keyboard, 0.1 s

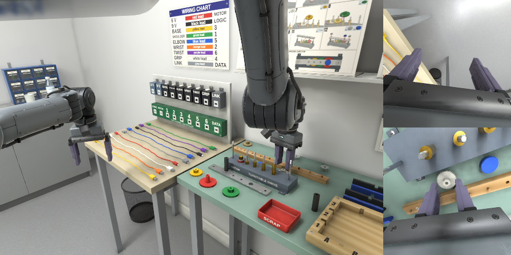R 306 435 760, 0 100 0, -55 0 84, 32. L -351 365 725, 0 100 0, -98 0 -18, 94. Base. Camera 1261, -2 35 94, 100 5 0

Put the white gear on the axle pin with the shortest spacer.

R> f6
